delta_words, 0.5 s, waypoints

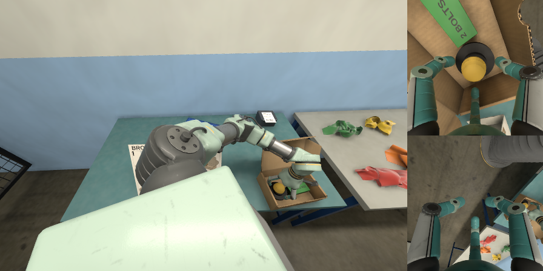R 394 299 -241, 0 100 0, -1 0 100, 44, tips 0 -30 147, 26 15 147, -26 15 147. L 386 685 263, 0 100 0, 17 0 -99, 83, tips 0 49 147, 43 -25 147, -43 -25 146. Base. Head 69 48. Camera 743, 0 74 67, 100 0 0

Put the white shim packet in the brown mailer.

R right 0 tipaway 0 open 1t500499500i500500500m500500500 L left 40 up 198 away 22 tipaway 1 ccw 21 open 1t500501500i500500500m500500500 B500500500
